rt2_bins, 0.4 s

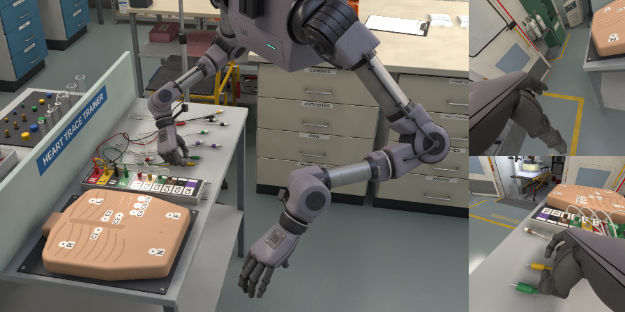R 176 -280 17, -41 26 -87, 69 72 -11, 12, tips 15 27 108, 23 65 109, 5 44 74, -11 40 66, -27 38 59. L 328 383 140, 0 0 -100, -100 0 0, 96, tips 15 12 123, 26 -105 124, 5 -106 125, -16 -106 122, -40 -102 103. Base. Camera 852 1061 1044, -45 -69 -56, -83 55 -1

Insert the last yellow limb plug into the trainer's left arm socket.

0 124 131 113 128 128 127 223 128 128 128 128 128 128 128 128 128 128 128 128 128 128 128 128 128 128 128 128 128 0 128 128 128 128 128 128 128 128 128 128 128 128 128 128 128 128 128 128
